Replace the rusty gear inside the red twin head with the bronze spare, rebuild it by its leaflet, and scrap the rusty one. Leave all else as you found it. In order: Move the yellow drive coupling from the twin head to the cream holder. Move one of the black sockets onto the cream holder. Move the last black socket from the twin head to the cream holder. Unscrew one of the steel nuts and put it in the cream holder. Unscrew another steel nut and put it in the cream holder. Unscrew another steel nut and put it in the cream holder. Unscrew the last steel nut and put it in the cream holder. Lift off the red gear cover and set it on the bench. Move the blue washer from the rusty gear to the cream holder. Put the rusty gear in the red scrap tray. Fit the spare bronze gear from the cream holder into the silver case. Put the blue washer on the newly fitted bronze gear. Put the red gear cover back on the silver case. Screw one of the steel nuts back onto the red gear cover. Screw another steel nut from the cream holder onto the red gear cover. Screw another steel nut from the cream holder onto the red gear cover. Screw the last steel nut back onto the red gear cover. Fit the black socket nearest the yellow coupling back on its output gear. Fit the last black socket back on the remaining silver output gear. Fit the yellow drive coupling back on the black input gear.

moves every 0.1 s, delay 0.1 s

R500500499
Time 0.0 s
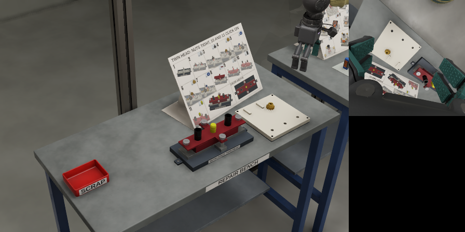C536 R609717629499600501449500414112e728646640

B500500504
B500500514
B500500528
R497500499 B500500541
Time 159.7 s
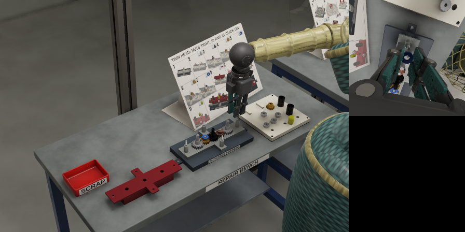C536 R555765625499600501560501420018e672705655

R536506527e542512491
R533514525e537514491
R525523519e527514493
R515531511e516514496
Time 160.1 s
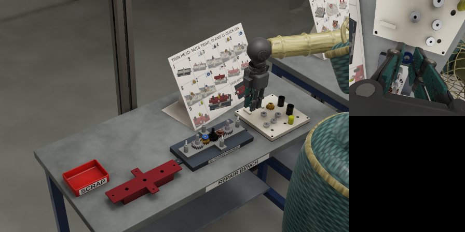C536 R571769637499600501560501420018e691711651

R507534505
R503530502
R500522500
R500515499
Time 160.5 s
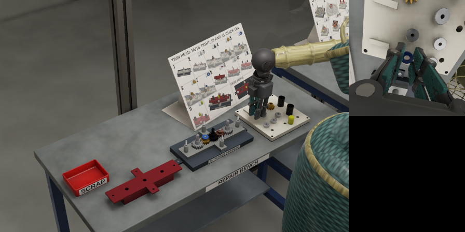C536 R575782641500600501560501420018e696716650

R499508499
hold
hold
hold
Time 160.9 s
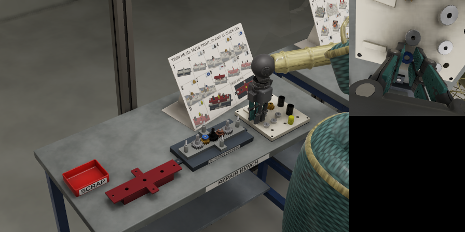C536 R575786641499600501560501420018e695717650

R499500499500500500519
hold
hold
hold
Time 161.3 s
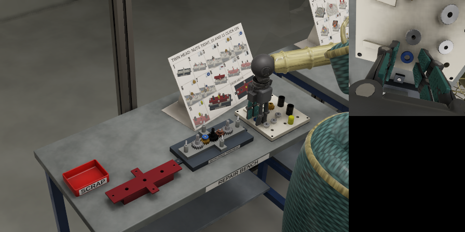C536 R575786641499600501560501420037e695716650

R500493500
R500479500
R498467498e499491499
R494461495e495491501
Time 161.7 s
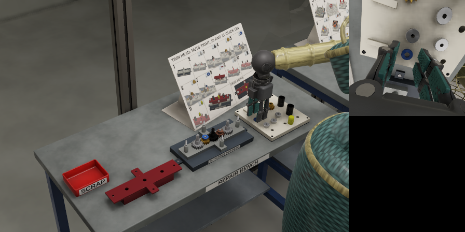C536 R575781641499600501560501420037e696715650

R486465490
R478473484
R470482477
R464490473e459489510
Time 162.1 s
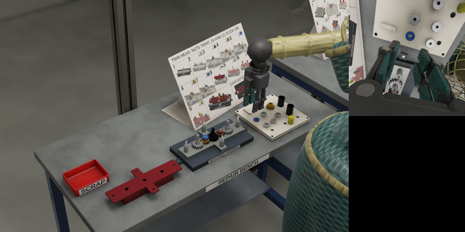C536 R568767635499600501560501420037e690710652

R461496471e453490509
R461500470e453492508
R462500470e453493506
R461501470e452492504
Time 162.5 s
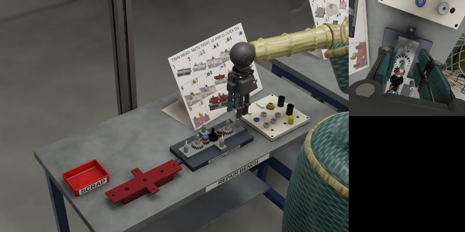C536 R551765623500600501560501420037e670705656

R465504474e457494502
R474508480e468498501
R485513487e480503501
R495519495e491508501
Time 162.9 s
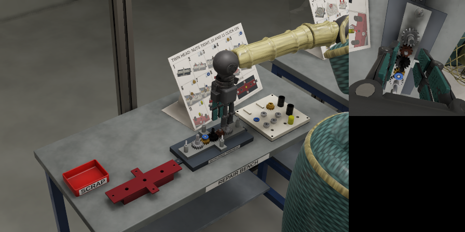C536 R538768613500600501560501420037e651702657

R499523499e498511502
R500524500e500511502
R500518500e498510501
Re501506501
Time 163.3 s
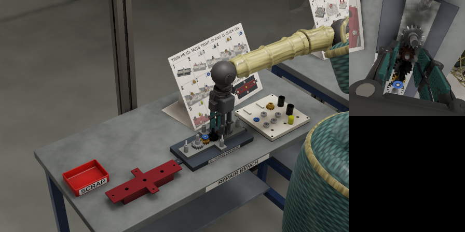C536 R537778612500600501560501420037e649706658

R500501500
R501500500
hold
hold
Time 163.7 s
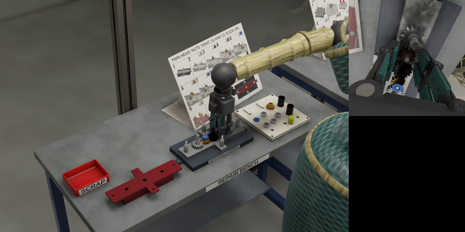C536 R538779612500600501560501420037e649708658

R500500499500500500462
hold
hold
hold
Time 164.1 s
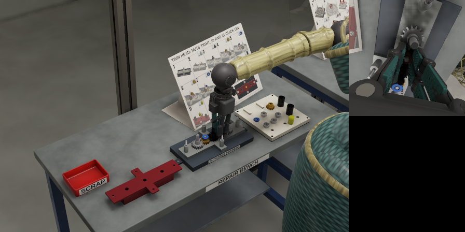C536 R538779612500600501560501420016e649708658

R499498499
R499494499
R499489500
R499483500
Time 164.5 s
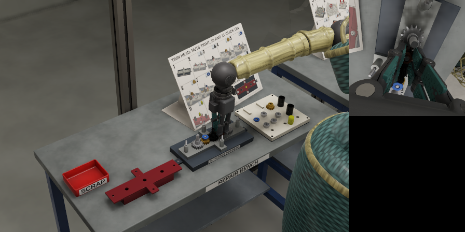C536 R537777612500600501560501420015e649707658

R499478500
R499474499e502488498
R498473499e500490498
R490478495e490490498
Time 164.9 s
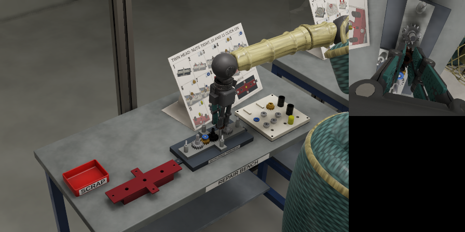C536 R537768612499600501560501420015e650703657

R480484490e476491497
R467491484e462492496
R457496480e451493494
R453499478e448494492
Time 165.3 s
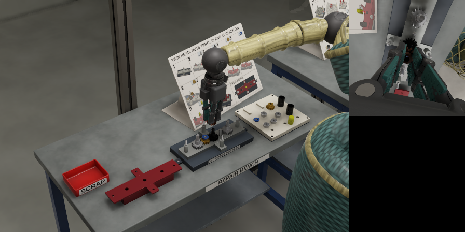C536 R527762607500600501560501420015e640699656

R453500477e447496489
R453500477e449496487
R453499477e451499486
R452499476e449500483
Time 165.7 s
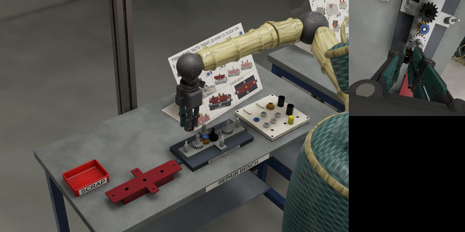C536 R506762598500600501560500420015e617697651

R452500477e451499481
R453500477e454500480
R453500478e455501478
R453500478e455501476
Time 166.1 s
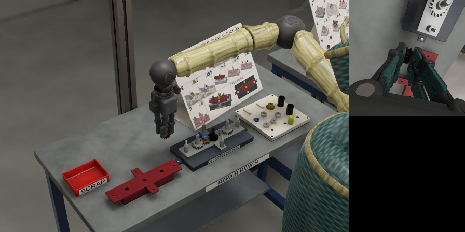C536 R485762587501600500560500420015e595696643

R453500477e456502474
R453500477e457503472
R453500478e458504470
R453499478e459504468
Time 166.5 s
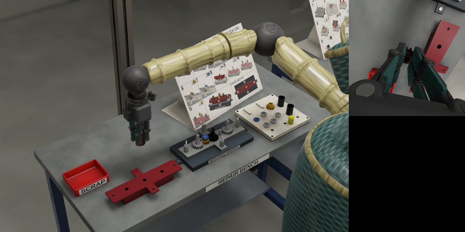C536 R464762578501600500560500420015e575697632

R453500478e460504466
R453500478e461505464
R453500478e462506461
R453502478e464508459
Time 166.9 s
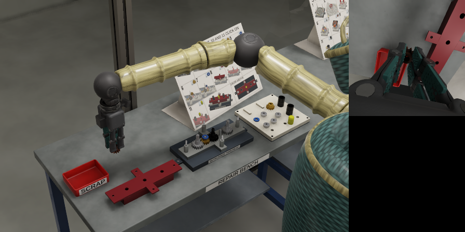C536 R443762568501600500560500420015e557700617

R455506478e465509457
R460515481e469514460
R469525486e476519469
R481531492e484519481
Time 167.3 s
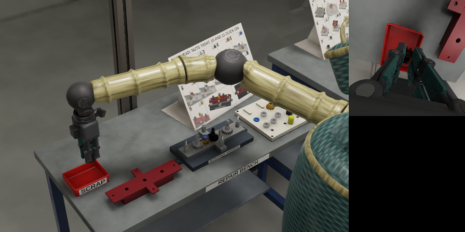C536 R425766559501600500560500420015e541704598

R491529497e493517493
R498518500
R500506501
hold
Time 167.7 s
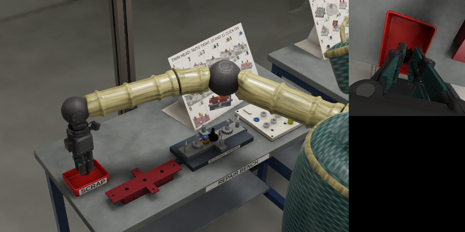C536 R421776557500600501560501420015e537712593

hold
hold
hold
R501499502
hold
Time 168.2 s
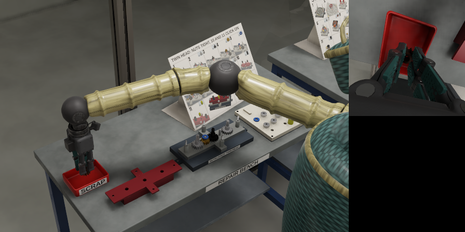C536 R421776557499600501560501420015e537712593

hold
hold
R500517499
R501533500
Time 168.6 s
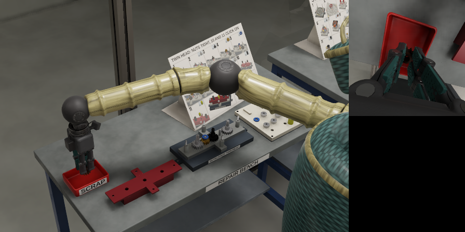C536 R421777558499600501560501420015e537711594

R500531500e498518501
R500516499
R501506499
hold
